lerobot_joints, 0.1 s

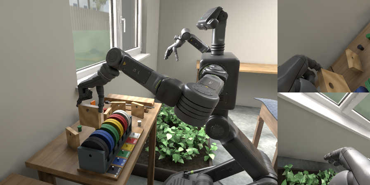R joints 116 98 -73 123 -99 99 -136, 330 -468 305, 0 0 -100, 91 -42 0, 96, tips 15 -12 123, 21 106 124, 4 106 125, -13 107 122, -28 104 102. L joints 103 84 -81 106 69 -73 18, 476 482 246, 7 24 -97, -100 1 -7, 59, tips 15 3 124, 15 -97 126, 7 -45 63, -10 -42 56, -22 -42 51. Torso joints 254. Base. Camera 77 1036 534, 31 -89 -33, -94 -34 1
{"right_j1.pos": 115.9, "right_j2.pos": 97.7, "right_j3.pos": -72.8, "right_j4.pos": 122.7, "right_j5.pos": -99.3, "right_j6.pos": 99.2, "right_j7.pos": -135.9, "right_grip.pos": 100, "right_thumb_x.pos": 14.9, "right_thumb_y.pos": -12.0, "right_thumb_z.pos": 123.1, "right_index_x.pos": 21.1, "right_index_y.pos": 105.6, "right_index_z.pos": 124.2, "right_middle_x.pos": 4.0, "right_middle_y.pos": 106.3, "right_middle_z.pos": 125.3, "right_ring_x.pos": -12.5, "right_ring_y.pos": 106.7, "right_ring_z.pos": 121.6, "right_little_x.pos": -28.1, "right_little_y.pos": 104.4, "right_little_z.pos": 102.2, "left_j1.pos": 102.6, "left_j2.pos": 84.0, "left_j3.pos": -80.6, "left_j4.pos": 106.4, "left_j5.pos": 69.4, "left_j6.pos": -72.8, "left_j7.pos": 18.4, "left_grip.pos": 62, "left_thumb_x.pos": 15.2, "left_thumb_y.pos": 3.1, "left_thumb_z.pos": 124.5, "left_index_x.pos": 14.9, "left_index_y.pos": -97.2, "left_index_z.pos": 126.0, "left_middle_x.pos": 6.6, "left_middle_y.pos": -45.1, "left_middle_z.pos": 62.8, "left_ring_x.pos": -10.0, "left_ring_y.pos": -42.4, "left_ring_z.pos": 56.1, "left_little_x.pos": -21.8, "left_little_y.pos": -41.8, "left_little_z.pos": 51.1, "t1.pos": 254.5, "forward.pos": 0.0, "left.pos": 0.0, "turn_left.pos": 0.0}

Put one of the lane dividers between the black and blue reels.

{"right_j1.pos": 115.7, "right_j2.pos": 97.3, "right_j3.pos": -73.1, "right_j4.pos": 122.3, "right_j5.pos": -99.6, "right_j6.pos": 99.0, "right_j7.pos": -135.8, "right_grip.pos": 100, "right_thumb_x.pos": 14.9, "right_thumb_y.pos": -12.0, "right_thumb_z.pos": 123.1, "right_index_x.pos": 21.1, "right_index_y.pos": 105.6, "right_index_z.pos": 124.3, "right_middle_x.pos": 3.9, "right_middle_y.pos": 106.3, "right_middle_z.pos": 125.3, "right_ring_x.pos": -12.6, "right_ring_y.pos": 106.7, "right_ring_z.pos": 121.6, "right_little_x.pos": -28.2, "right_little_y.pos": 104.3, "right_little_z.pos": 102.2, "left_j1.pos": 102.5, "left_j2.pos": 83.6, "left_j3.pos": -80.7, "left_j4.pos": 105.9, "left_j5.pos": 69.3, "left_j6.pos": -72.6, "left_j7.pos": 18.4, "left_grip.pos": 46, "left_thumb_x.pos": 16.0, "left_thumb_y.pos": -25.3, "left_thumb_z.pos": 125.2, "left_index_x.pos": 15.8, "left_index_y.pos": -71.6, "left_index_z.pos": 127.8, "left_middle_x.pos": 6.6, "left_middle_y.pos": -44.4, "left_middle_z.pos": 63.5, "left_ring_x.pos": -10.6, "left_ring_y.pos": -41.9, "left_ring_z.pos": 56.7, "left_little_x.pos": -21.3, "left_little_y.pos": -41.6, "left_little_z.pos": 51.3, "t1.pos": 254.5, "forward.pos": -13.9, "left.pos": -2.6, "turn_left.pos": 3.0}
